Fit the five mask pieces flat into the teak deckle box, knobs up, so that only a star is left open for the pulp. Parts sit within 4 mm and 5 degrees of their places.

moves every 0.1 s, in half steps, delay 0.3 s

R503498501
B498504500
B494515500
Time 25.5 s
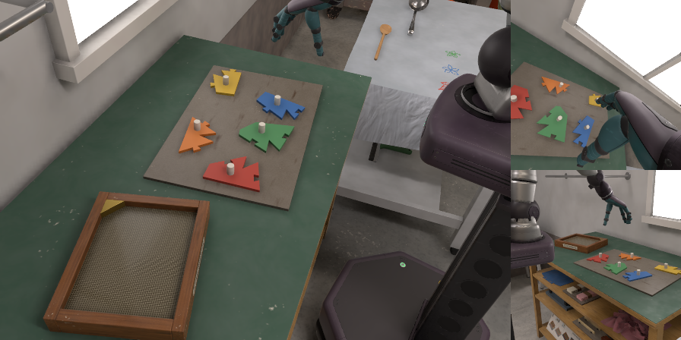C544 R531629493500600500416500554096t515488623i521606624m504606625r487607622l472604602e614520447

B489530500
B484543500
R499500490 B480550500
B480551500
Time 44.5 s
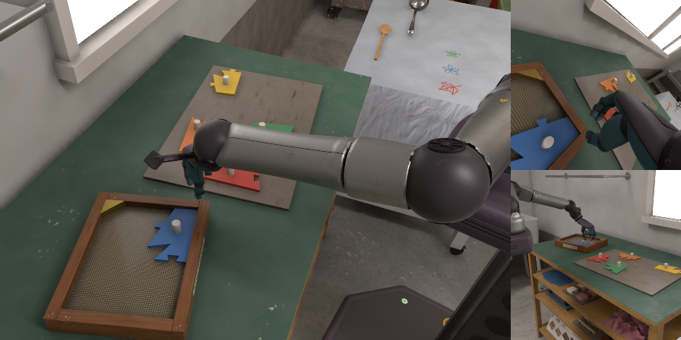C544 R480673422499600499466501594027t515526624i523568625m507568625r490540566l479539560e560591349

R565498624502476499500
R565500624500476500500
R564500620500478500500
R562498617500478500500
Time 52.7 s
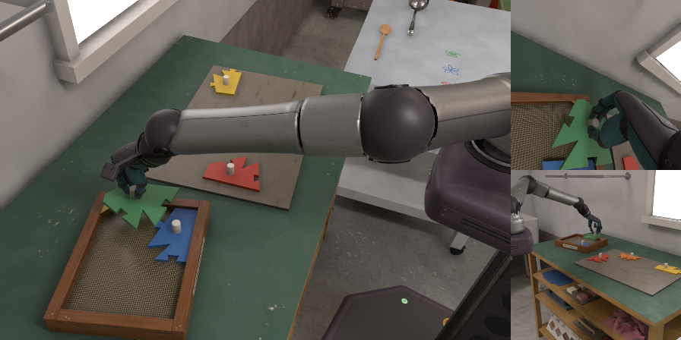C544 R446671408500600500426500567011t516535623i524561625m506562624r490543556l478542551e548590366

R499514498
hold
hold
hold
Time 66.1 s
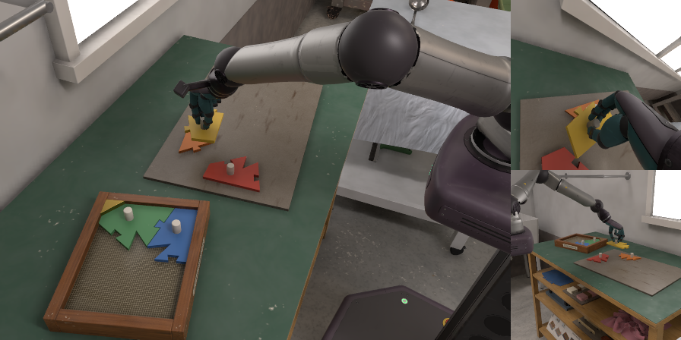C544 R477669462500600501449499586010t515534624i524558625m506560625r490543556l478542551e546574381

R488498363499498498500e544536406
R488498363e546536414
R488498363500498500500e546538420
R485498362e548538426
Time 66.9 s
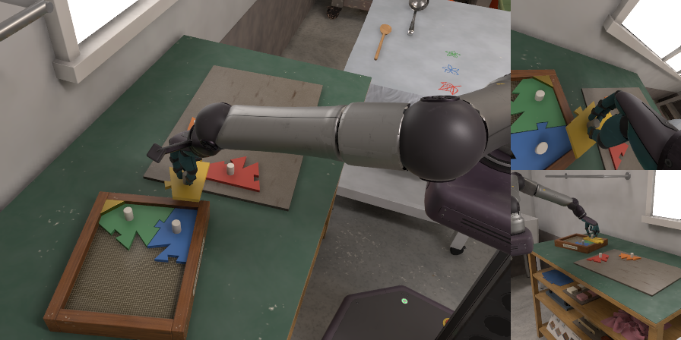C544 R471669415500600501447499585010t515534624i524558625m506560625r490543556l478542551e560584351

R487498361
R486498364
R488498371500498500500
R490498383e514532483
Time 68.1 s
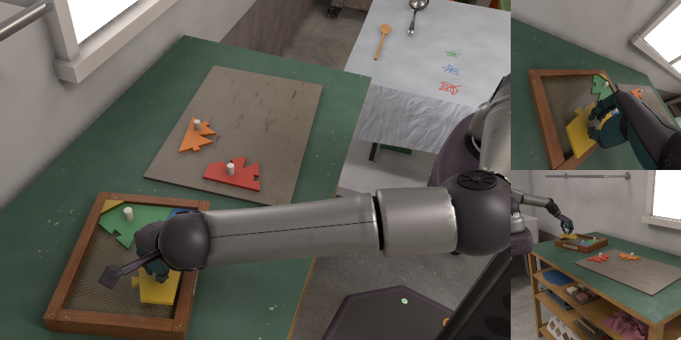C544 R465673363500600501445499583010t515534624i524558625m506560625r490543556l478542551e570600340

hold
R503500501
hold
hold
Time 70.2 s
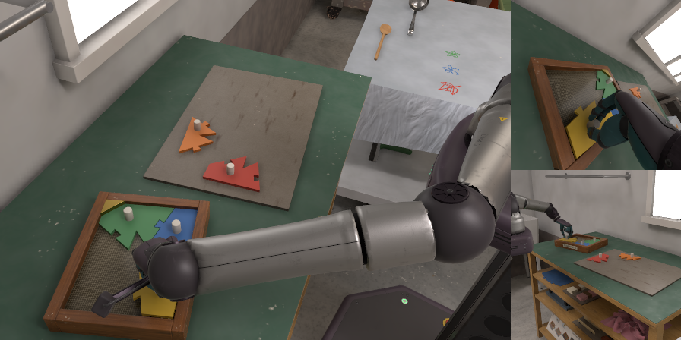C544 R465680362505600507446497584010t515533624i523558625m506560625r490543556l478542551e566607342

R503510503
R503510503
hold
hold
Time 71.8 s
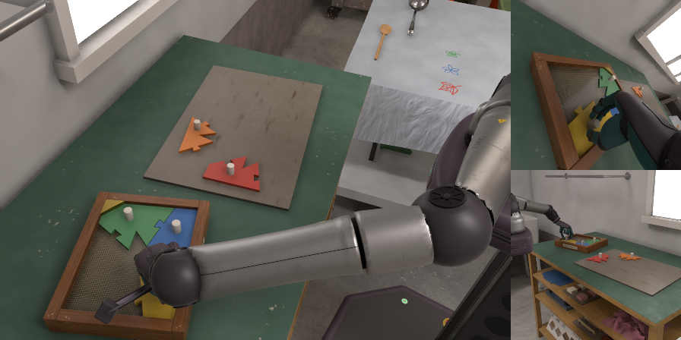C544 R465683362505600507446497584020t515529624i524563625m506565625r490542558l478542552e566608342

R503464503r500500504l500500503
R505452509500498500500l500500502
R509452522500492500500r500500502
R515458541498486501500r500500502l501500501e526462483
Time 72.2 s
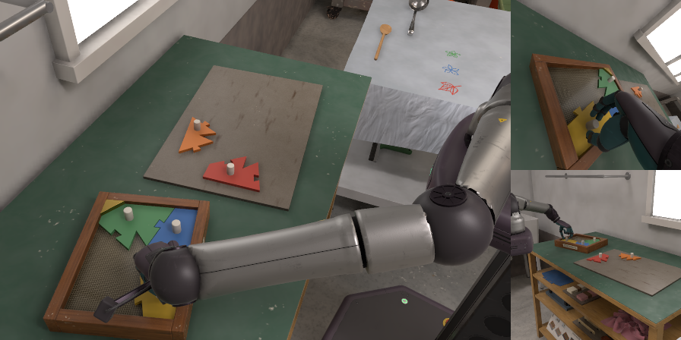C544 R465681362505600507446497584026t514526624i524567625m506567625r490540563l478540557e566608342

R525472565498478501500r500500501
R532482586499472503500
R538490607499464503500l500499501
R545494622497460503500
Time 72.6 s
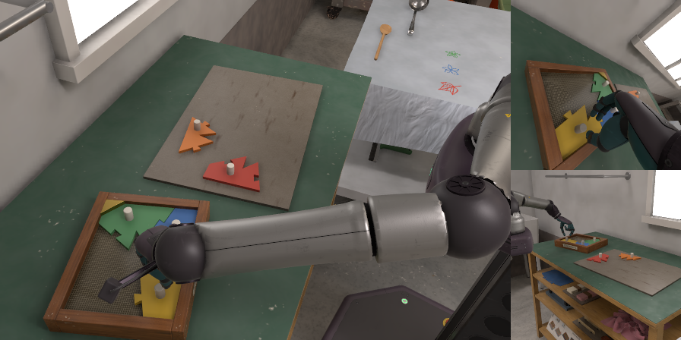C544 R467674367504600507441497580026t514526624i524568625m506568625r490540566l479540559e570600340

R548498632496456501500
R549500635496456501500
R548500632498456501500
R546500626498458501500
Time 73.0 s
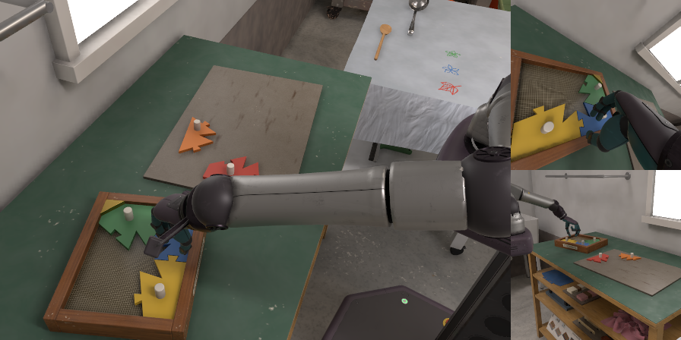C544 R473673386502600505425498566026t514526624i524568625m506568625r490540566l478539560e571584342

R543498616498460501500
R538496607499464503500
R534494600499464503500
R533494598496464501500
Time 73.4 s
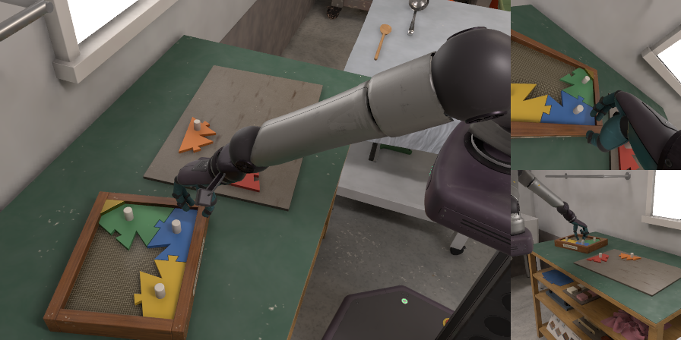C544 R481674408502600504411500545026t514526624i524568625m506568625r490540566l478539560e561559368

R535494602496464501500e506458729
R535494604494464502500e524476719
R535496604494464502500e540494712
R536500600496466499500e555510705
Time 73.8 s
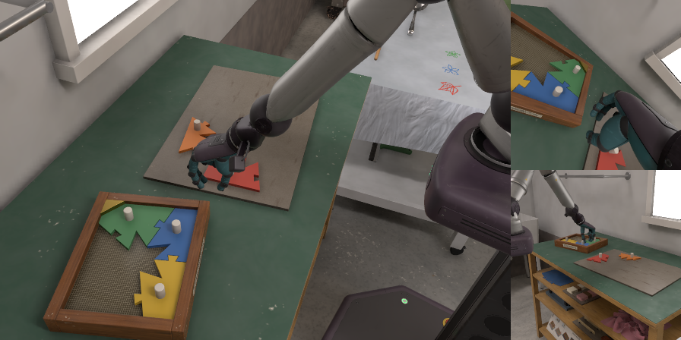C544 R487674425501600503403500526026t514526624i524568625m506568625r490540566l478539560e558546407

R533508590496470499500e559524685
R527516578496476499500e552536656
R521530558497482499500e536544619
R515538539498488501500e519546586
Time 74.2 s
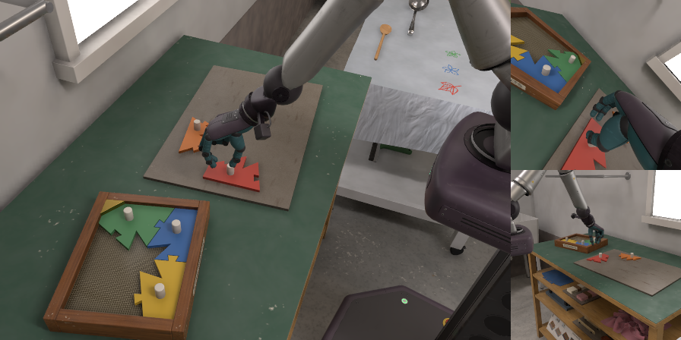C544 R492673441500600501400500506026t514526624i524568625m506568625r490540566l478539560e566546440

R509542522
R508538512498496501500
R504528505
R503516503
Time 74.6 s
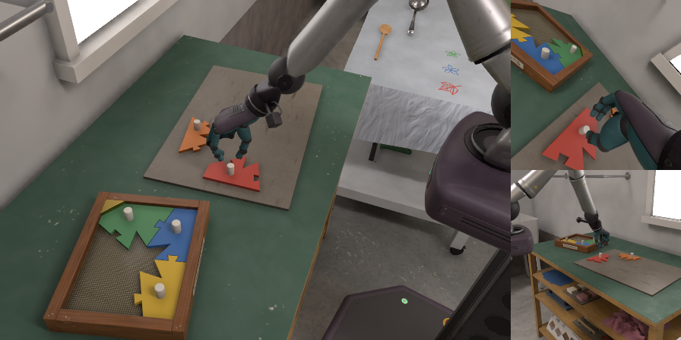C544 R494678449500600500400500498026t514526624i524568625m506568625r490540566l478539560e570552454

hold
R504502499
hold
hold
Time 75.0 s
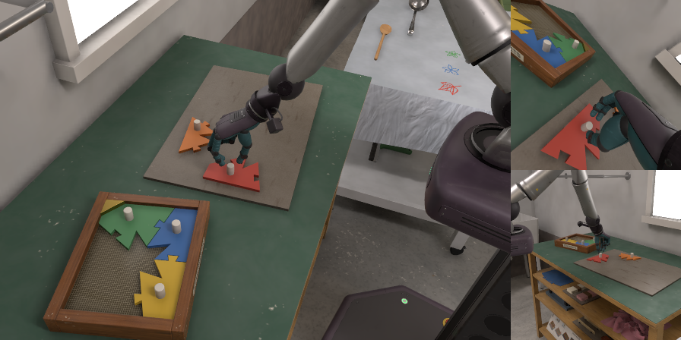C544 R494683450500600500400500497026t514526624i524568625m506568625r490540566l478539560e569556459

hold
R503508501
R503516501
R503524501502500499500
R502526499i500501500
R504522499t501504499i500499500m500498499r500500499l500500499
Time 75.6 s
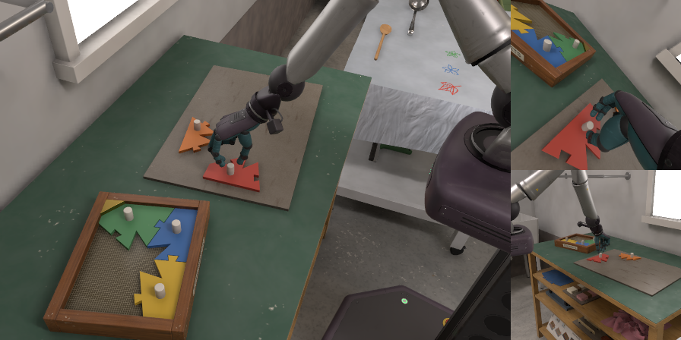C544 R495684450500600500400500497026t514526624i524568625m506568625r490540566l478539560e568557459

R504516499t501501500m500499500r500500501
Rt501503500i500499500m500498500r500500499
Rt501506499i500498499m500497499r500500497l501501498
Rt501507499i500497500m500496499r500500497l501501497
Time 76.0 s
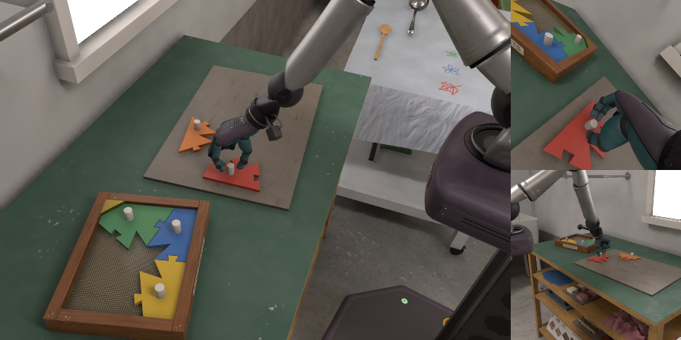C544 R495688450500600500400500497024t515528624i524567625m506567625r490540566l478539559e566560459

Rt500499500i500500501m500499500r500500501l500500501
Rt500501500i500499500m500499500r500500501l500500501
Rt500504499i500497499m500497499r500501497l500500498
Rm500497499r500500497l501501497
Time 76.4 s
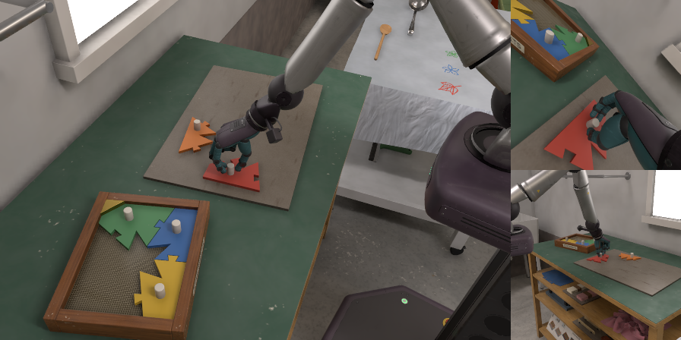C544 R495689450500600500400500497016t516533623i524565625m506563624r490540563l479540557e566560459

Rt499500501i500498501m500498501r500500502l500500502
Rt499495501i500498501m500502501
Rt499495501i500497501l500499503
R502500499i500495500
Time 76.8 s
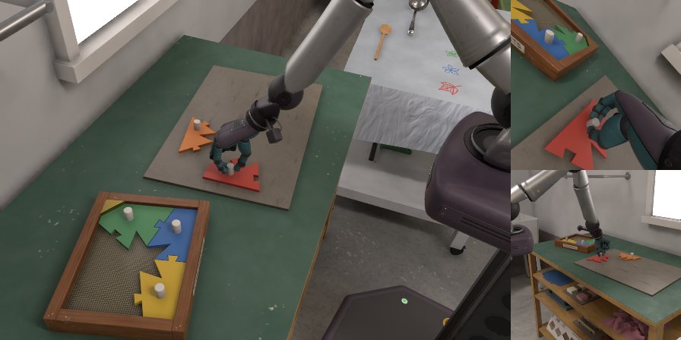C544 R495689450500600500400500497013t516534623i524563625m506562624r490540563l479540557e566560459

Ri500494500
Ri500494499
Ri500494499
Rt500501500i500498500
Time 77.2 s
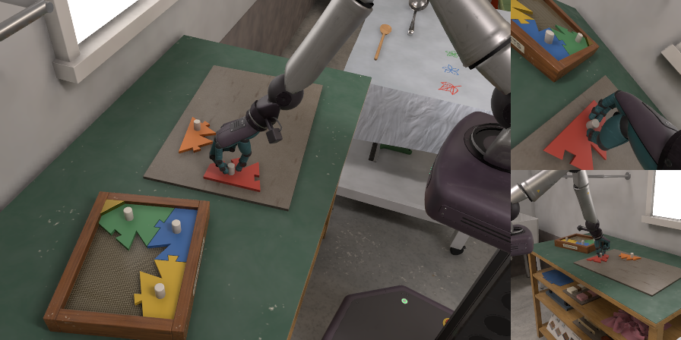C544 R495689450500600500400500497017t515529624i524559626m506564625r490540566l478539560e566560459

Rt501506499i499498499m500498499r500500499l500500499
Rt501505499i499499499r500500497l501500498
Ri499498499l501500497
Rr500500497
Rr500501498l500501498
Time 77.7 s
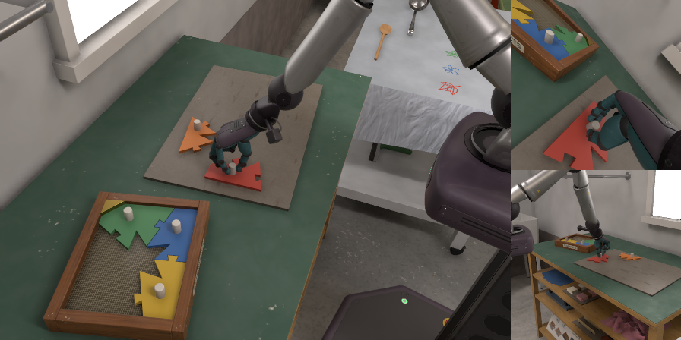C544 R495689450500600500400500497014t515530624i524555625m506563624r490540565l478539559e565560459

Rr500501498
Rl500501499
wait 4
R500498500
Rt500504499i499496499r500500499l500500499
Rm500499500
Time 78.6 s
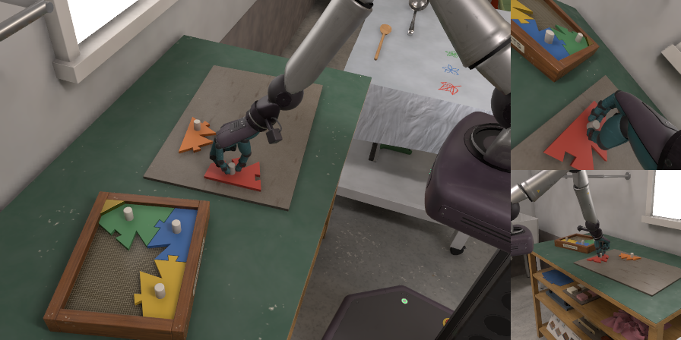C544 R495689450500600500400500497013t515531624i524556625m506562624r490541561l479540555e565560459

R502498499r500501498l500500499
hold
Rt500505499l500500499
hold
R502492499i500496499m500499500
R502480499t501505499r500500499l501501499
R501462497i499495498m500498500
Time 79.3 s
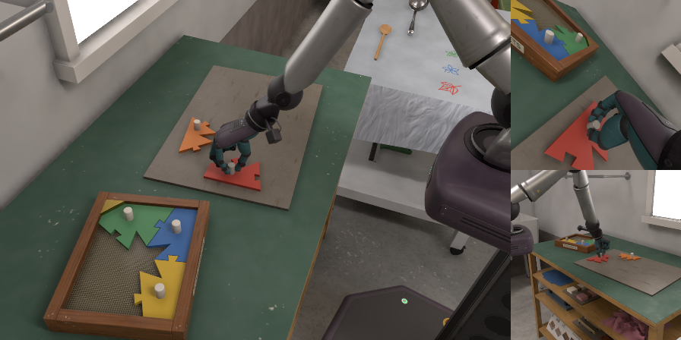C544 R495689450500600500400500497012t514532624i523555626m506561624r490542559l478540554e565560458

R501442496t501505499
R493428485t501504499i499497499
R484422469500498500500t501506499m500498499
R470428446500496500500i499497499m500497499
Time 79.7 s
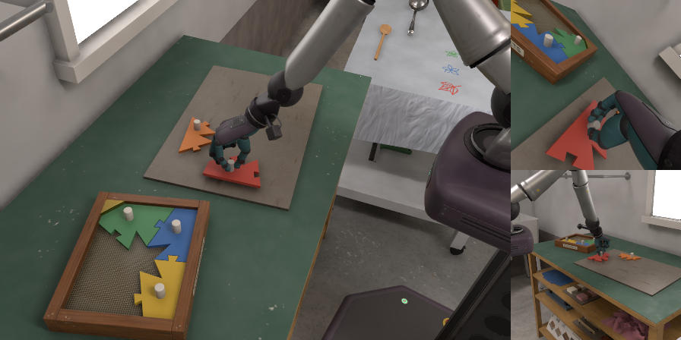C544 R494685450500600501400500497010t514532624i524554625m506561625r490542558l479541553e566558458

R458440427500494500500t502507499i499496499r499501499l500500499
R446456408500494500500t502507498r499501498
R437472394500494500500t502508498i499495499m500496499
R431482383498492501500t501508498i499494498l500501499
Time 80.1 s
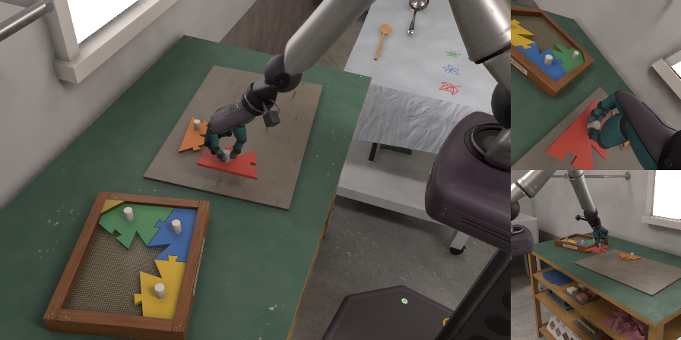C544 R490672442500600501400500495010t514532624i523554625m506561625r490542558l479541553e569549450

R430490379500492500500
R428496380501492502500
R430498380501492502500
R428498380501492502500
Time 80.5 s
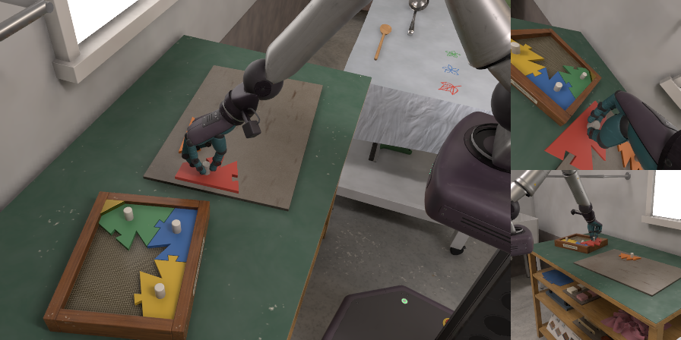C544 R479669424500600500400500491009t515532624i524553625m506560625r490543556l478542551e561548435

R430496380500492500500
R428496380501492502500
R430498380499492503500
R430498380499492503500
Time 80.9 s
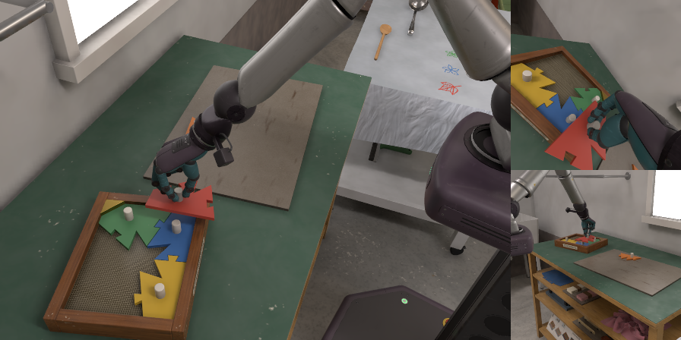C544 R466669404500600500401500486009t514532624i524553625m506560625r490543556l478542551e553553419

R430498380
R432496385500494500500
R438496390500494500500
R445498406501494502500
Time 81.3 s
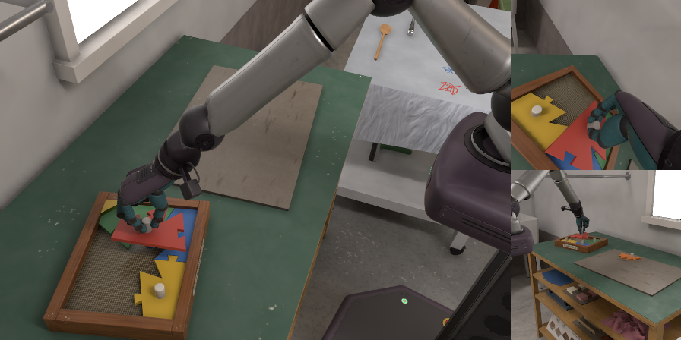C544 R454669384500600500402500482009t514532624i524553625m506560625r490543556l478542551e547560405

R456504420501494502500i499496499m500495498
R465512438
R475520455
R485526473499498503500
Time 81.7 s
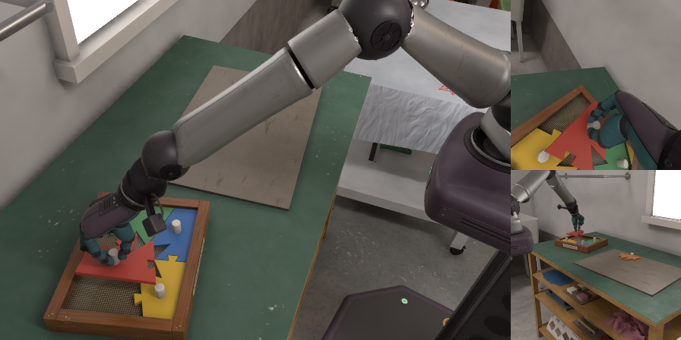C544 R443670367500600500402500479009t514532624i524553625m506560625r490543556l478542551e543571395

R493526485
R498520492
R501514497
hold
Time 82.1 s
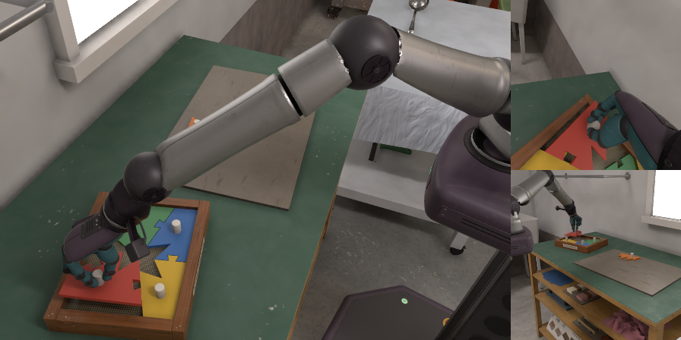C544 R440674361500600500403500477009t514532624i524553626m506560625r490543556l478542551e541578391

hold
hold
hold
hold
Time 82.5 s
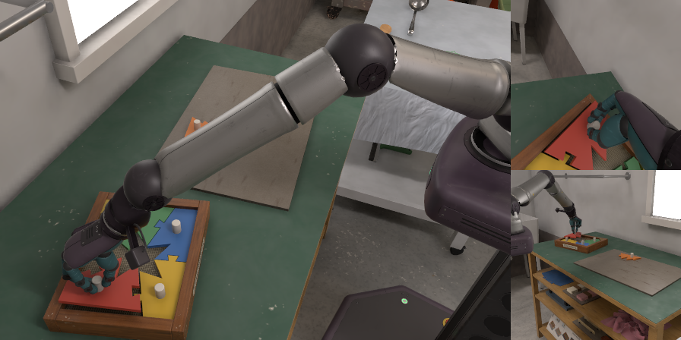C544 R439676360499600500403499477009t514532624i524553626m506560625r490543556l478542551e540580391

hold
R504496501
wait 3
R502498499501500497500
R504500499505500494500
R503504497506500494500
R504508499508500493500
